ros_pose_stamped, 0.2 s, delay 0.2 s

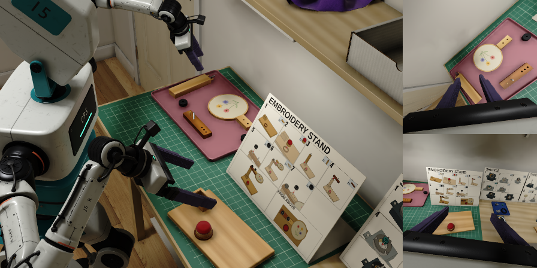R 482 -196 345, 66 38 -64, 50 -86 0, 128. L 373 564 179, 32 30 -90, 14 -95 -26, 57. Base. Camera 621 -1086 1275, -11 75 -65, 99 14 0
right_pose: {position: {x: 0.4822, y: -0.1964, z: 0.3451}, orientation: {x: -0.874, y: -0.237, z: -0.409, w: 0.109}}
right_gripper: {position: 0.1280}
left_pose: {position: {x: 0.3726, y: 0.5639, z: 0.1788}, orientation: {x: -0.974, y: -0.048, z: -0.172, w: 0.143}}
left_gripper: {position: 0.0566}
base: {forward: 0.0000, left: 0.0000, turn_left: 0.000}

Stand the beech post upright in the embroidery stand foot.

right_pose: {position: {x: 0.4824, y: -0.1963, z: 0.3450}, orientation: {x: -0.874, y: -0.237, z: -0.409, w: 0.109}}
left_pose: {position: {x: 0.3631, y: 0.6042, z: 0.1483}, orientation: {x: -0.979, y: -0.160, z: -0.098, w: 0.076}}
